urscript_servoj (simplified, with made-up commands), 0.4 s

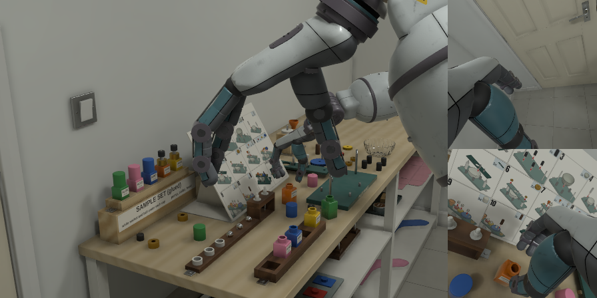R joints 101 98 -79 113 56 -62 65, 590 -662 101, 0 0 -100, 78 -62 0, 49, tips 21 24 153, 33 93 155, 9 93 155. L joints 117 55 -35 99 70 -112 29, 698 398 518, 0 0 -100, -100 0 0, 119, tips 21 14 152, 30 -130 154, 6 -130 154. Torso joints 394. Base. Camera 731 994 733, 4 -95 -31, -100 -3 -3
right: servoj([1.7645, 1.7034, -1.3833, 1.9710, 0.9703, -1.0799, 1.1398])
right: rq_move(150)
right: set_thumb([0.021, 0.024, 0.153])
right: set_index([0.033, 0.093, 0.155])
right: set_middle([0.009, 0.093, 0.155])
left: servoj([2.0483, 0.9561, -0.6120, 1.7208, 1.2215, -1.9572, 0.5091])
left: rq_move(0)
left: set_thumb([0.021, 0.014, 0.152])
left: set_index([0.030, -0.130, 0.154])
left: set_middle([0.006, -0.130, 0.154])
set_torso([0.394])
set_base([0.000, 0.000, 0.0000])

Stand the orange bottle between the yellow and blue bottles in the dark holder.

right: servoj([1.7552, 1.7008, -1.3905, 1.9707, 0.9587, -1.0702, 1.1495])
right: set_thumb([0.022, 0.023, 0.154])
